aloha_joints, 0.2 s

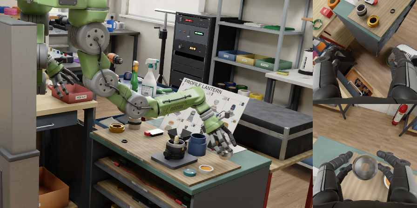R joints 9 18 24 55 118 90 -56, 641 -427 94, 26 -61 -75, -92 -39 0, 56, tips 18 -36 147, 18 36 146, -18 38 147, -18 -38 147. L joints 62 -45 70 92 111 -155 59, 340 348 200, 52 -37 -77, -76 -62 -22, 126, tips 18 74 147, 18 -74 147, -18 -74 147, -18 74 147. Torso joints 836. Base. Camera -718 -1423 744, 65 70 -28, 74 -66 8
[1.088, -0.780, 1.222, 1.608, 1.929, -2.707, 1.034, 1.00, 0.018, 0.074, 0.147, 0.018, -0.074, 0.147, -0.018, -0.074, 0.147, -0.018, 0.074, 0.147, 0.156, 0.317, 0.423, 0.956, 2.065, 1.564, -0.973, 0.44, 0.018, -0.036, 0.147, 0.018, 0.036, 0.146, -0.018, 0.038, 0.147, -0.018, -0.038, 0.147, 0.836, 0.000, 0.000, 0.000]

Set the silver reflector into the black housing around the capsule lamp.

[1.090, -0.781, 1.223, 1.608, 1.931, -2.708, 1.033, 1.00, 0.018, 0.074, 0.147, 0.018, -0.074, 0.147, -0.018, -0.074, 0.147, -0.018, 0.074, 0.147, 0.155, 0.137, 0.590, 1.136, 2.101, 1.688, -1.226, 0.44, 0.018, -0.036, 0.146, 0.018, 0.036, 0.146, -0.018, 0.027, 0.145, -0.018, -0.027, 0.146, 0.836, 0.000, 0.000, 0.000]
